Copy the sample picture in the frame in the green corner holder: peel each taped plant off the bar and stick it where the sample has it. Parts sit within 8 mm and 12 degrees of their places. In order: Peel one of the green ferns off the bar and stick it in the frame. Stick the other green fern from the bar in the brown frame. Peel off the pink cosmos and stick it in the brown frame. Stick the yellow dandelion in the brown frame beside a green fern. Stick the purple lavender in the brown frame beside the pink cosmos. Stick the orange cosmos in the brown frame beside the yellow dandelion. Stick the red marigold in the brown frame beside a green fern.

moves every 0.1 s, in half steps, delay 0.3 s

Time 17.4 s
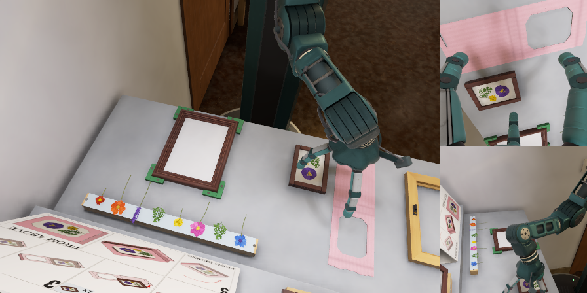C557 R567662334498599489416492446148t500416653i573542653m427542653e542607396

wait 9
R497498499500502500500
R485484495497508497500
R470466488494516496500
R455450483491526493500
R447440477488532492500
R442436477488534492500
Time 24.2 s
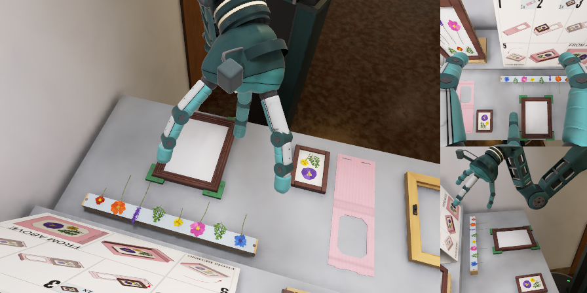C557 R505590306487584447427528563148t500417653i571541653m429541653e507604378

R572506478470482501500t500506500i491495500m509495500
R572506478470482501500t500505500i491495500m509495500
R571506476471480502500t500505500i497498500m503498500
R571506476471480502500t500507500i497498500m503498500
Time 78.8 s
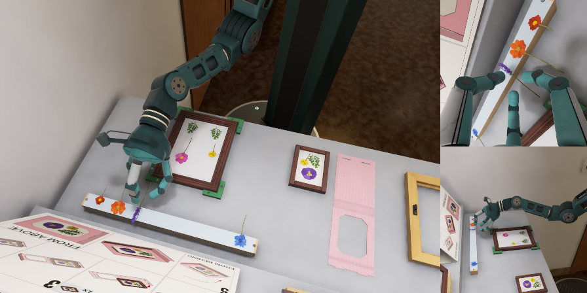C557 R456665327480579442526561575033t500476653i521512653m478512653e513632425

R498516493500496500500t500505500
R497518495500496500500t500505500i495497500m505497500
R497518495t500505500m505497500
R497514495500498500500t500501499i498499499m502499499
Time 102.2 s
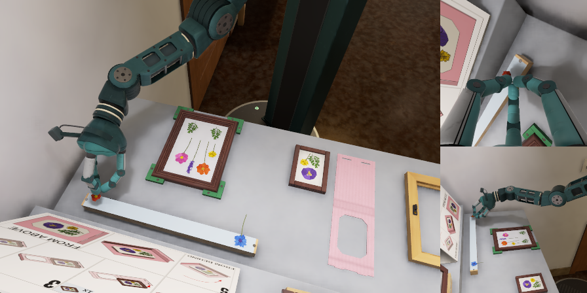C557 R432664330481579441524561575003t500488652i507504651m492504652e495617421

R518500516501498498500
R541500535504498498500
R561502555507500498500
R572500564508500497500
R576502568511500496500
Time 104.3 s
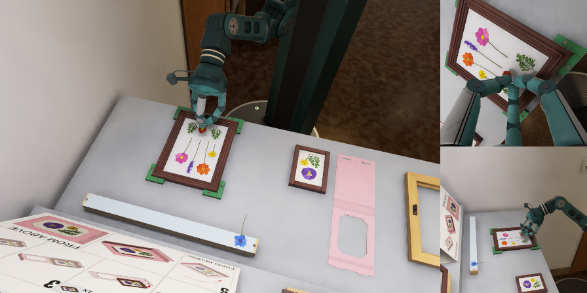C557 R489672381489592463527539588003t500488652i507504651m492504652e543648463

hold
hold
hold
R500500500i497498499m503498499
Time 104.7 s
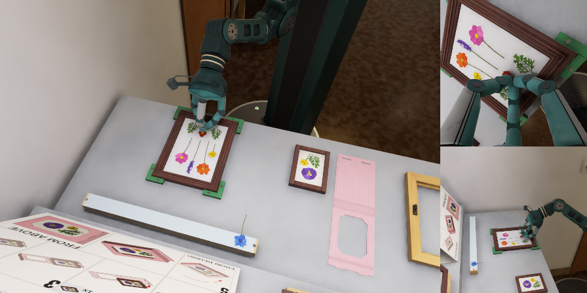C557 R489673381489592463527539588003t500488652i507504651m492504652e543648464

Ri499499499m501499499
R500498500t500499500i501500500m499500500
Rt500498500i501501500m499501500
Rt500497500i502501500m498501500
Rt500497500i502501500m498501500
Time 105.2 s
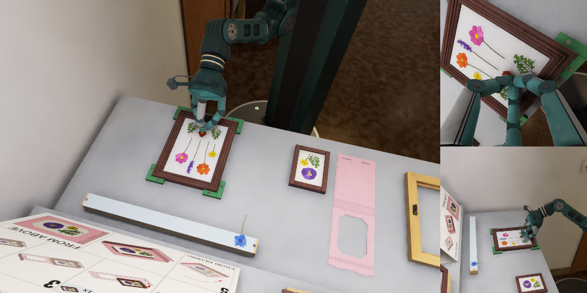C557 R489673381489592463527539588005t500488652i508505652m491505652e543649464

Rt500494500i506504500m494503500
Rt500496500i507504500m494504500
hold
Ri503502501
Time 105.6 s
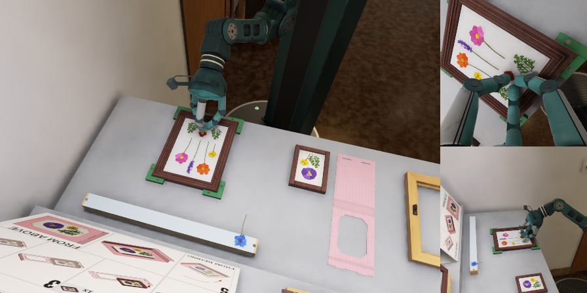C557 R489673381489592463527539588011t500484652i511506652m489506652e543648464

Rm498501501
Ri501501501
R500500500
R500500500
R500498500i502501500
R498492499m499501500
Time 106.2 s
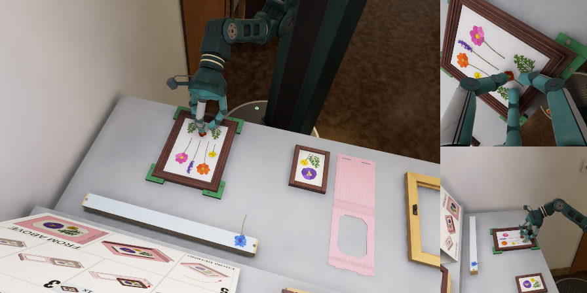C557 R489673381489592463527539588021t500481652i516509652m484509652e543648464

R497488495500496503500i501500500
R492490488498486509500
R489494482498476514500
R489498482498472514500
R489498482498472514500
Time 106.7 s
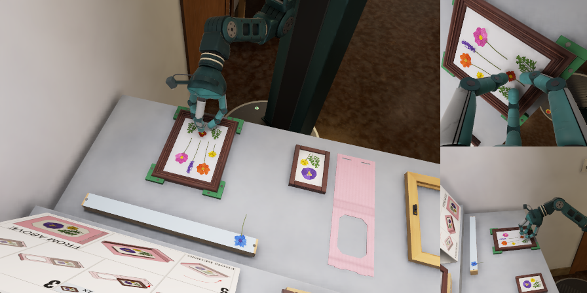C557 R488671380488592462522540589022t500481652i517510652m483510652e542648462

R490504484498474514500
R490506487500478513500
R494508492499486507500
R498510499
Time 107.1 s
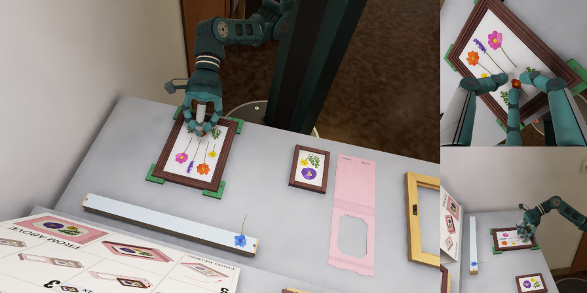C557 R486671376486590458496542591022t500481652i517510652m483510652e539648460

R500510500
R500510500
R500510500
Rm498501502
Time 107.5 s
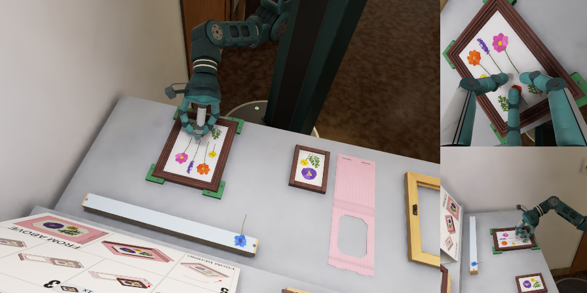C557 R485673375486589457491543590021t500481652i517510652m485509651e538648459

Rm497502503
Rm496503503
R500504500t500496500i502501500m491505503
R500492500t500490500i507504500m485509503
R498474499499498502500t500486500i512507500m477513502
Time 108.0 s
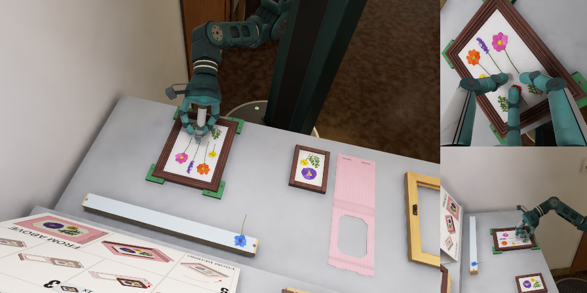C557 R485673375486589457491543590020t500481652i517510652m487508651e538648459

R502448491495496503500t500484500i515509500m473516500
R506428484490494505500t500483500i516509500m481511499
R507418477485492508500t500482500i516509500m488507499
R507416474482490511500t500482500i516509500m491505500
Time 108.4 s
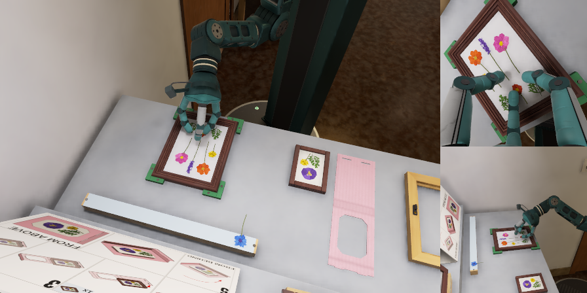C557 R485669375485588456490543590046t500469652i525515652m470517653e537648458

R508416472481488510500t500483500i516509500m490506500
R508420472482488508500t500487500i513507500m491505500
R508430475485490508500
R506446481488492508500m497502500
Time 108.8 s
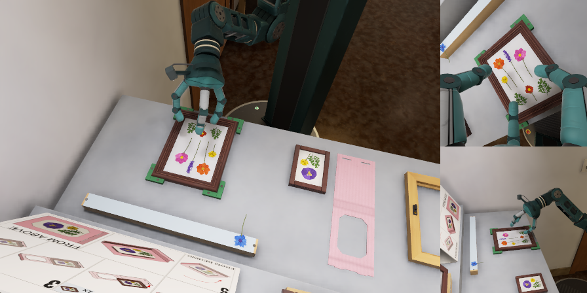C557 R487651369483582445481552583090t500447652i545526653m453527652e533647454

R503470490492494503500
R500490497497498500500
hold
hold
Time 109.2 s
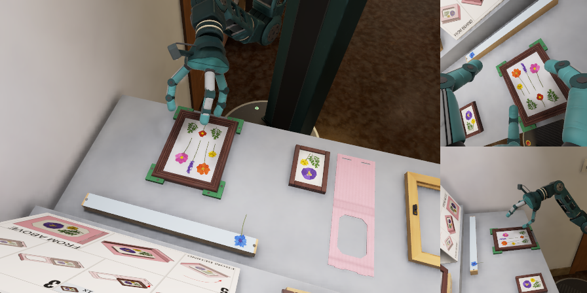C557 R488637364482574435472559576109t500437652i554531653m446531652e530646451

hold
hold
hold
hold
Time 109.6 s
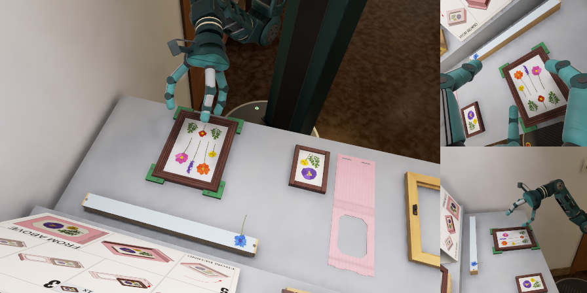C557 R488637364483574435472559576110t500437652i555531653m445531652e530646451

hold
hold
hold
hold
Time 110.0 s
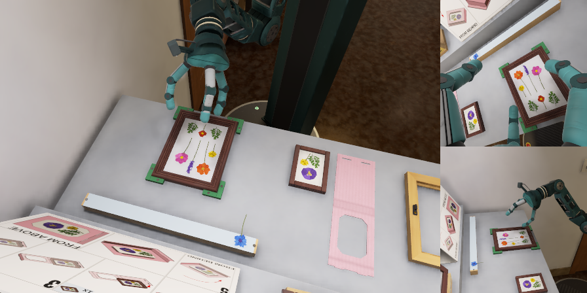C557 R488637364483574435472559576110t500437652i555531653m445531652e530646451

hold
hold
hold
hold
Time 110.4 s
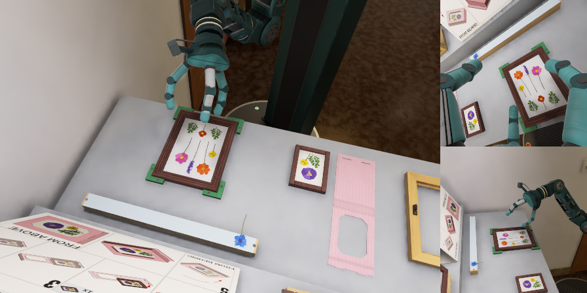C557 R488637364483574435472559576110t500437652i555531653m445531652e530646451

done
